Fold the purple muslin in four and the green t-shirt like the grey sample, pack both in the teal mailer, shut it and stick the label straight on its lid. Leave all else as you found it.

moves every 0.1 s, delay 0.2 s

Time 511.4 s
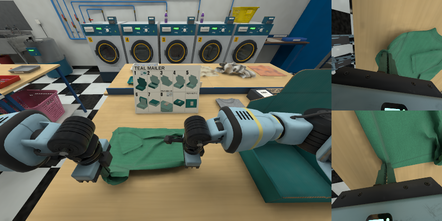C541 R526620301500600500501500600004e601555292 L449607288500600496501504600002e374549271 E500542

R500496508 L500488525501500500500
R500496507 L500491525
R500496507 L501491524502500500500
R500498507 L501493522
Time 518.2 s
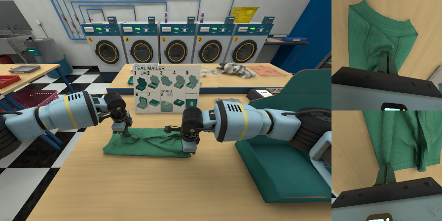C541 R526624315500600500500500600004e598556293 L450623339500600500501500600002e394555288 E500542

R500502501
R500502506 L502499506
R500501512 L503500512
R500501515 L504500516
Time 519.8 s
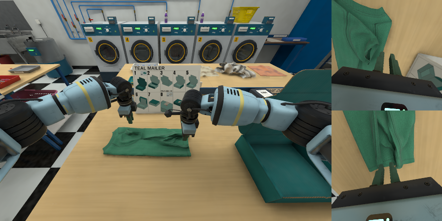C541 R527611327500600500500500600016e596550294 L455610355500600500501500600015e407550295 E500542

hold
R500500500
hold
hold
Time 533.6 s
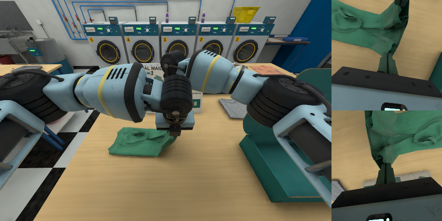C541 R512588347503600493400503500002e567539301 L509587315503597524600497499003e431535301 E500542

B500534500
B500536500
B500536500
B500537500
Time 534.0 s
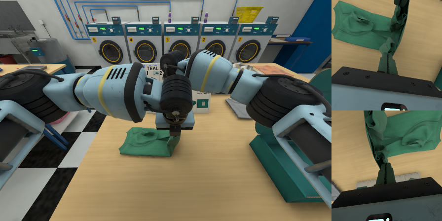C541 R512588347504600493400504500002e567539301 L509587315504597524600497499003e431535301 E500542

B500536500
B500535500
B500534500
B500531500
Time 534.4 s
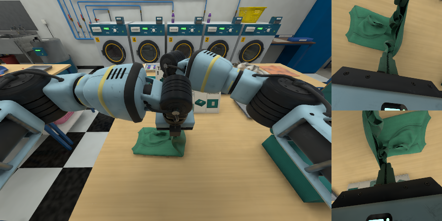C541 R512588347504600493400504500002e567539301 L509587315504597524600497498003e431535301 E500542

B500528500
B500524500
B500520500
B500515500
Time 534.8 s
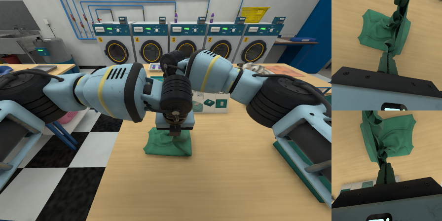C541 R512588347504600493400504500002e567539300 L510587315504597524600497498003e431535301 E500542

B500510500
B500506500
hold
hold
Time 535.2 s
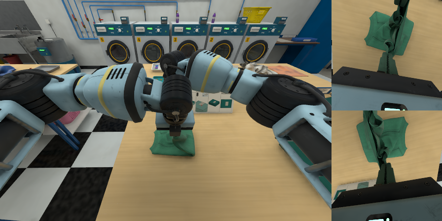C541 R512588347504600493400504500002e567539300 L510587315504597524600497498003e431535301 E500542

hold
hold
hold
hold
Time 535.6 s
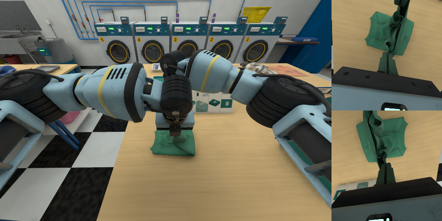C541 R512588347504600493400504500002e567539301 L509587315504597524600497498003e431535301 E500542

hold
R498503500 L498503500
R495507501 L495507501
R493510501 L493510501
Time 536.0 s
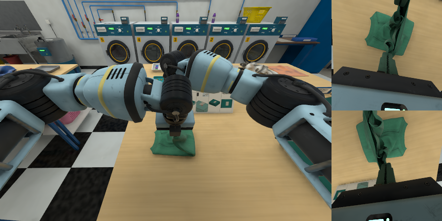C541 R512588347504600493400504500002e567539301 L509587315504597524600497498003e431535301 E500542

R493511501501500499500 L492511501
R492513501 L491513502500500499500
R491515501 L490516502
R490519501 L488519502
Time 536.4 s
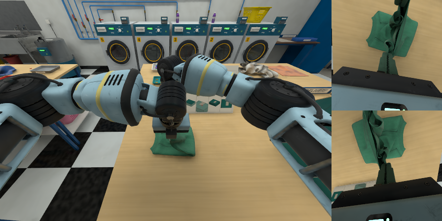C541 R509593348505600493400505500002e565541301 L506592315504597524600496498003e428537301 E500542

R489521501501500500500 L488521501500501500500
R489522502 L489522502500501499500
R490523502501500499500 L489523502
R491525501 L490524501
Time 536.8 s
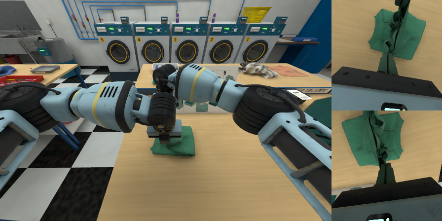C541 R505601348505600494400505501002e560545301 L502600316505597524600495498003e423542300 E500542

R492523501501500500500 L491523501
R494521501 L492522501
R495519501501500500500 L494520501
R496517501 L495517501
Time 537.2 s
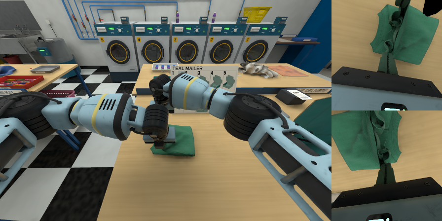C541 R501611349505600495400505501002e555550300 L497611317505597524600495498003e419547299 E500542

R497514501501500500500 L496514501
R497512500 L497512500
R498510501 L497509500
R499506500 L498505500
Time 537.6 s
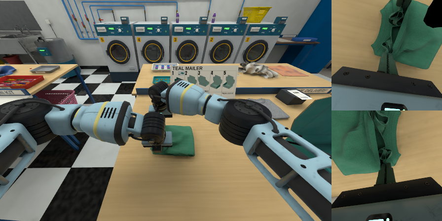C541 R499618349505600496400505501002e552554299 L495618317505597524600495498003e417552299 E500542

R500502500
hold
hold
hold
hold
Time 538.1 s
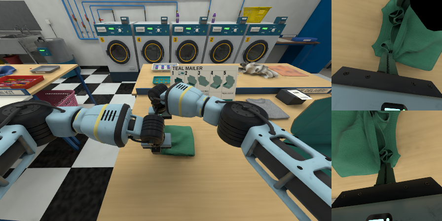C541 R499620349505600496400505501002e551555299 L495620317505597524600495498003e416553298 E500542

hold
R496501500501500501500 L496502500501500501500
R493503500502501502514 L493504501502500502513
R493503499502500502500 L493503501502500501500
R495502500502500501500 L494502500502500500500
R493502500503500500500 L492501499502500500500
R489502500503500500500 L489501499502500500500
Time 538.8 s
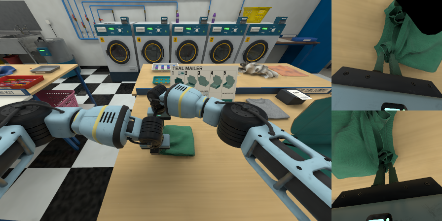C541 R497621349503600498400503501016e551556299 L492621318504596526600497498016e415553298 E500542

R487501500502500500500 L487501501502500500500
R486501500502500500500 L487501500502500500500
R486500500502500500500 L486500500503500500500
R487498500503500500506 L487499500503500500506
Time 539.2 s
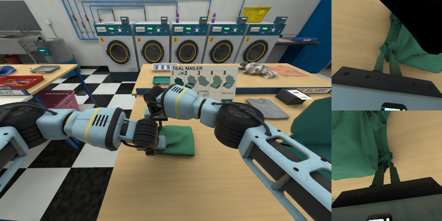C541 R492622349503600502400503501016e547556298 L487621317504595530600496498016e410553296 E500542

R489494500503500499500 L489494501502500499500
R493489500502500498514 L493489500502501498514
R501486500502500496500 L500486500502502497500
R509485500502501494517 L508486500502502495517
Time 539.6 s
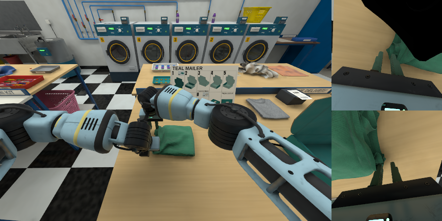C541 R487620349504600506400504502029e542554297 L482619318505594533600495497029e404552294 E500542

R516489500502501493500 L515490500502502493500
R519495500500500493500 L518495500502502494500
R513498500500500496500 L512499500501502496500
hold
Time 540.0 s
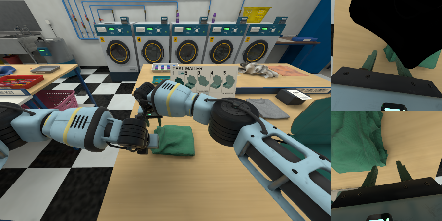C541 R491615349513599509401513503052e544551298 L486615317514592536599488494052e404552294 E500542

hold
hold
R501504500500500500503 L501502500501499501503
R502508499499500501508 L502505500501499502507e506499503
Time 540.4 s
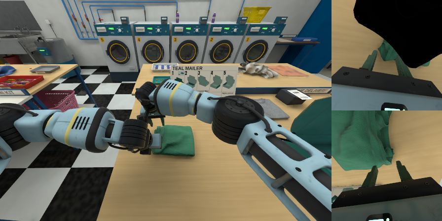C541 R493615349515598509401515503052e545551298 L488614317517592536599485493052e404552294 E500542

R503512499499500502500 L502510500500499502500e508502503
R503514499500500502500 L502512500501499503500e509503504
R503516499 L502515500
R502517500500500501500 L502515500
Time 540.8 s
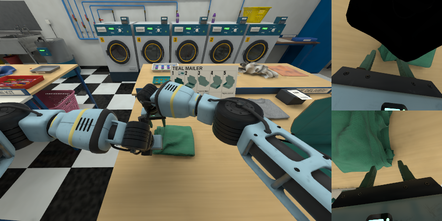C541 R494618349514599508401514502060e546552299 L489617318514592537599487494059e406552295 E500542

R501513501 L501513500
R501510500 L500511499
R500505499 L500506500
R500502500
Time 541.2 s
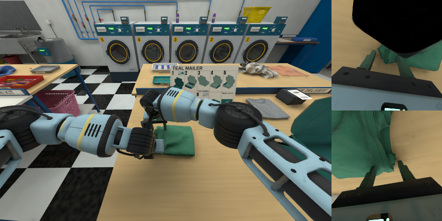C541 R495624349513599508401512503060e548556298 L490622317512592538599489494059e408555295 E500542

hold
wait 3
R500501500 L500501500
R501501500 L501502500
R501502500
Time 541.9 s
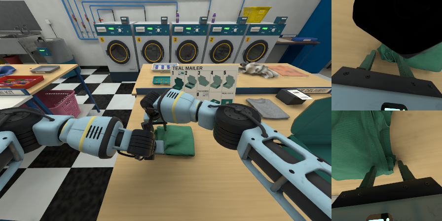C541 R495626349513599508401512503060e548557298 L490624317512592538599489494059e408556295 E500542

R501502500 L501502500
R501502500 L501502500
R502502500 L501502500
L501502500
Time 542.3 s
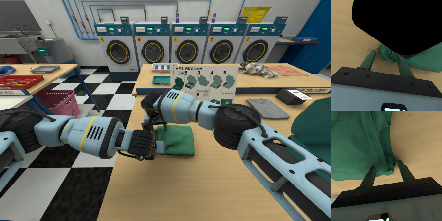C541 R495626349513599508401512503060e548557298 L490625317512592538599489494059e409557295 E500542

R502501500 L501501500
hold
hold
hold
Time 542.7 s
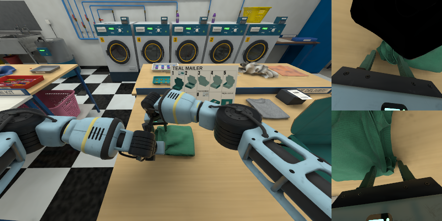C541 R496626349512599508401512503060e549557298 L490625317512592538599489494059e409557295 E500542

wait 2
R502501500500499500492 L502501500499500499495
R503501500500499499490 L503500500499500499489
R504500501500500498490 L504500501499500499500
R503500501500500498490 L504500501499501499493
R503501500 L503501500500501498500
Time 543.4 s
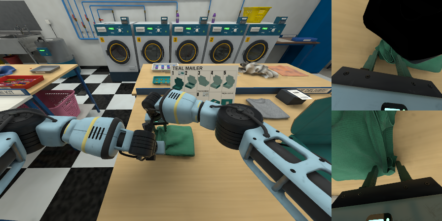C541 R497626349513599508401513502047e549557298 L491625317513592537599488494048e409557295 E500542

R503501500501500498495 L503501500500501498494
R504501500 L503500500500501498500
R503501500500500498495 L503500500500501498495
R503501501500501497500 L503500500500501497500
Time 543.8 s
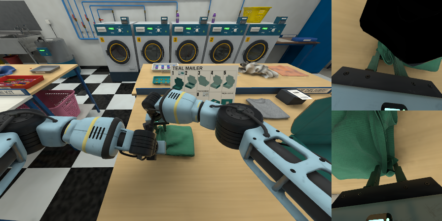C541 R498626349516598509401516502036e549557299 L493625317516592536599486493036e409558295 E500542

R502501500500501497495 L503501500500501497495
R503500500500500497500 L503501500500501497500
R503501500500500496494 L503500500500501497495
R503501500500500496500 L503500500500501496500
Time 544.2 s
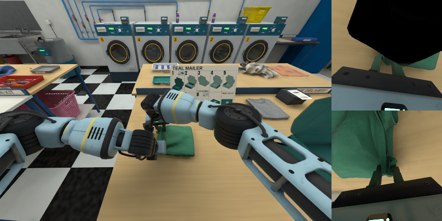C541 R499626349520598509402520503026e548556298 L494625317520591536598481492026e408559295 E500542

R503501500500500496495 L503501500500502496494
R504501501500500496500 L503500500500502497500
R504501500500501497493 L503500500500501498494
R503500500 L503500500
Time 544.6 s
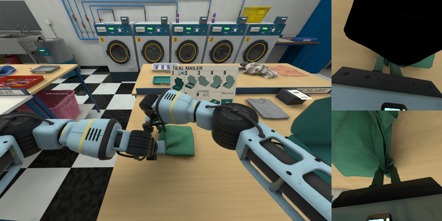C541 R500626349525596509403525503017e546556298 L495625317526590536597476490016e406559294 E500542

R502501500500500500494 L503501500
R502501500
R501501500500500500503 L501501500
hold
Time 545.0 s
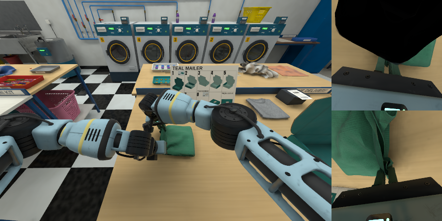C541 R502626349528596508404528503009e545556298 L496625317528589536596475489012e406560294 E500542

hold
R500500500 L500500500
hold
R500500500500500500494 L500500500500500500494
R500501500500500500494 L500501500500500500494
R500501500500500500494 L500501500500500500495
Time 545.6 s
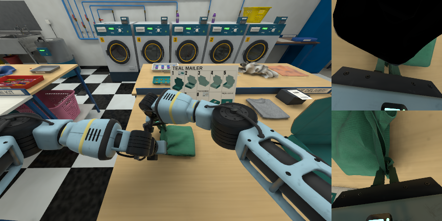C541 R502626348528596508404528503012e545556298 L496625317528589536596475489011e406560294 E500542

R500501501
hold
R500497500 L500498501
R501493500 L501494501
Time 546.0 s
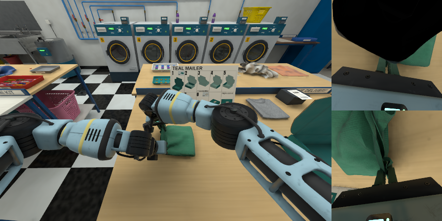C541 R502626349528596508404528504008e545556298 L496624317528589536596475489007e406560294 E500542

R502490500 L501490500
R502488500 L502487500
R503484501 L503484500
R504482500 L505483500
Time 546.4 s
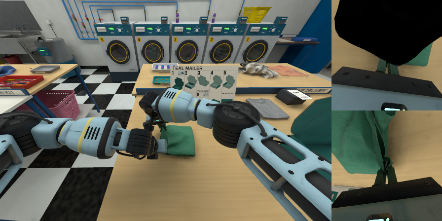C541 R502622348528596508404528503007e547553298 L497621317528589536596475489007e407557294 E500542

R506480500 L506481500
R507481500 L507480500
R505487500 L505486500
R502495500
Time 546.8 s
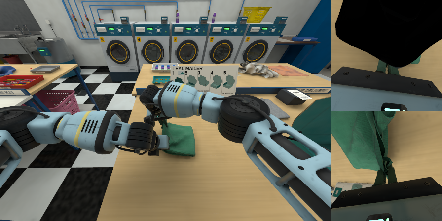C541 R505614349528596509404527504007e551549300 L499613317528589536596475489007e408553296 E500542

hold
hold
hold
hold
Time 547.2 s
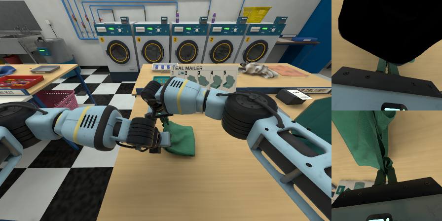C541 R505612348528596508404527504007e552548300 L500611317528589536596475489007e409552296 E500542

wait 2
R503496501 L503496500
R506492501501500501500 L506492500500499501500
R507489500501500502500 L507489500501499502500
R507488500501500502500 L508488499501499502500
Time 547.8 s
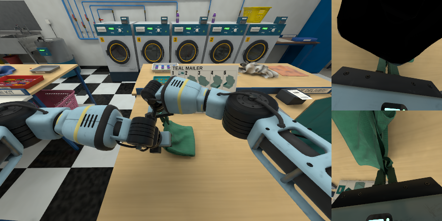C541 R506611349528596509404527504007e552548300 L501610317527589536596475489007e409552296 E500542

R507487500501500502500 L508487499501499502500
R507486500501499503500 L509486500501499502500
R507483500501499503500 L509484500501499503500
R508481500501500503500 L509481499501499503500
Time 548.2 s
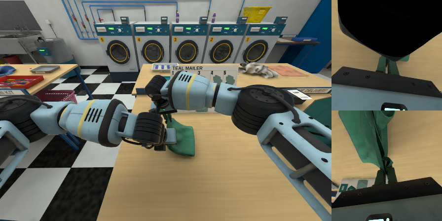C541 R509606349524596511403524504007e558544301 L504605317524589538597478490007e414549298 E500542

R507479499501500504500 L507479499501499503500
R505477499501499504500 L506478499502499503500
R503476499501499504500 L504476499502498504500
R501475499502500504500 L502475499502498504500
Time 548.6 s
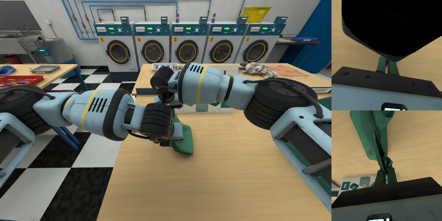C541 R512596348518597513402518503007e567539300 L508595317519590540598483491007e421542300 E500542

R499473499502500504500 L500472499502498504500
R498472498502499505500 L499472498502498504500e509475498
R497471498502499505500 L499472498502498504500e508477498
R497472498502499505500 L499472498503498505500e510480498
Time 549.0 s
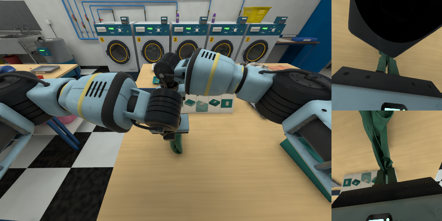C541 R512586348513598516401512503007e570535300 L508585316513589543599489494007e424535300 E500542

R496474497502499504500 L498473497502498504500e508480497
R495472498502500503500 L498472498502498503500e504481497
R493474498501500502500e499492498 L495474498501498502500e501484496
R491476499501499502500e494488498 L493476499501499502500
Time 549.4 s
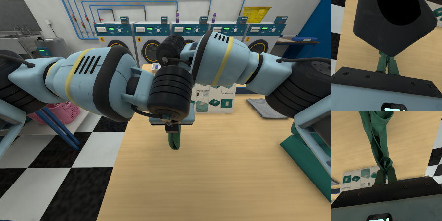C541 R511573347506598519400506502007e573529299 L507572315506588547600495496007e427526299 E500542

R491479499501499502500 L491478499501499502500
R490477499 L490478499
R490484498501500501500 L490483499500499501500
R490484499 L490484500
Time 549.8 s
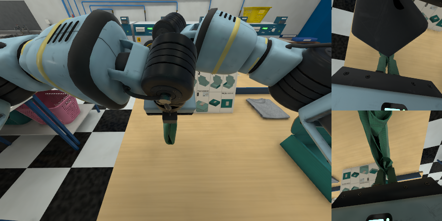C541 R507563346503598521400502501007e571524298 L504562315503588548600498498007e427519297 E500542

R491486500501500501500 L491486500501500501500
R492487500 L492487499501500501500
R492488499500500501500 L492488499500499501500
R493490499 L493490499500499501500
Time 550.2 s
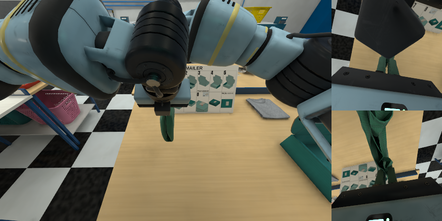C541 R503556346501598522400501501007e566520297 L500555314502587549600499498007e423515294 E500542

R496494500501499501500 L496494500
hold
hold
R500500500
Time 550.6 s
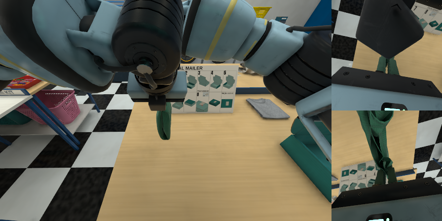C541 R501553346500597523400500501007e565519297 L498552314501587549600500499007e422513294 E500542

hold
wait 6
B499498500
B497494500
B496490500
